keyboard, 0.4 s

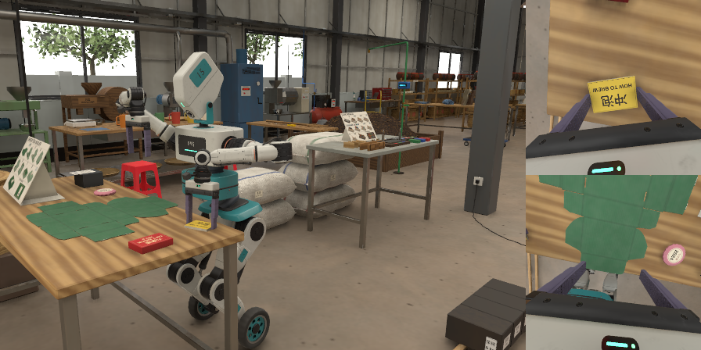R -556 317 1957, 0 100 0, -73 0 68, 128. L -237 543 1627, -4 100 -7, -89 0 46, 104. Base. Camera 556, 0 21 98, 100 0 0

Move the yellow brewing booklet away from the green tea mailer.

L> r1 z24
